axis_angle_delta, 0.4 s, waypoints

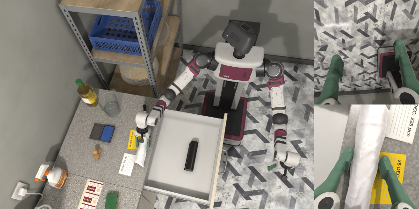R 624 -464 194, 47 0 -88, 0 -100 0, 51. L 560 345 73, 3 -3 -100, 19 -98 4, 100. Camera 1061 -80 1742, -41 -21 -89, -24 96 -11

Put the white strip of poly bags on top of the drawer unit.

right position: -0.1 0.0 -1.3; rotation: -0.34 -0.70 -0.63 0.1; gripper: 4.2
left position: 0.0 0.0 0.0; rotation: -0.24 -0.30 -0.92 0.1
